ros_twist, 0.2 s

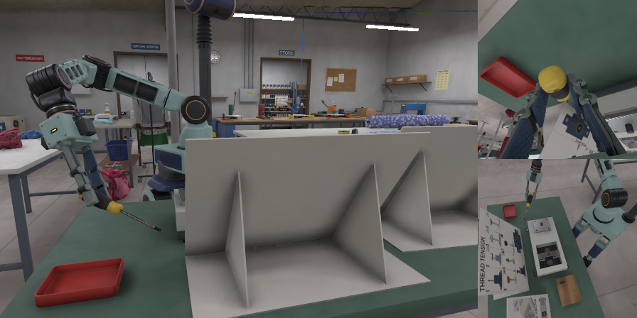R 298 -460 113, 47 13 -87, -58 79 -20, 32. Base. Camera 960 -654 318, -71 68 -20, 69 72 0

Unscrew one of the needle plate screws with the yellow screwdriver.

twist: {linear: {x: 0.007, y: 0.080, z: 0.236}, angular: {x: -1.19, y: 0.70, z: 0.36}}
gripper: {position: 0.000}
cmd_vel: {linear: {x: 0.000, y: 0.000}, angular: {z: 0.00}}
